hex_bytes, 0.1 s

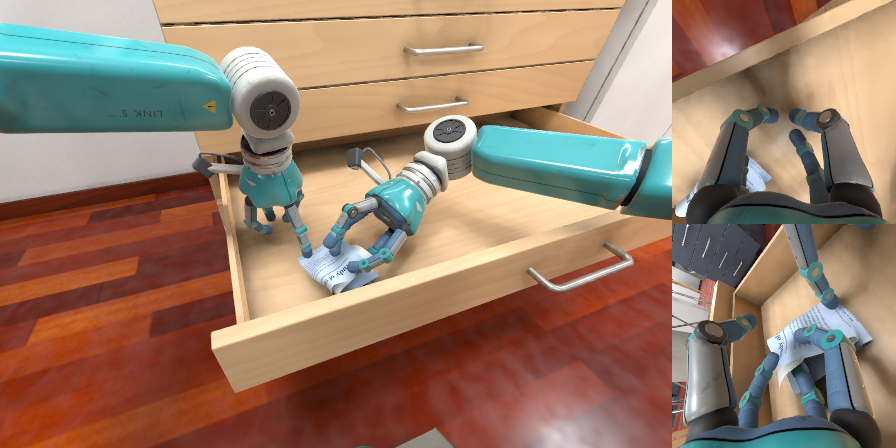R 16 287 275, -69 48 -54, 45 87 19, 41, tips 0 -45 123, 23 0 123, 0 10 124, -16 0 123. L -94 298 364, -7 97 22, -68 -20 70, 77, tips 0 17 123, 17 0 123, 0 -74 123, -17 0 123. Camera 606, 0 64 77, 100 0 0

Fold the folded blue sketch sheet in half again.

800800800800800800CC48008008008008008008007DA7E380080080080080080080080080066E800800800800800800800800800800800800
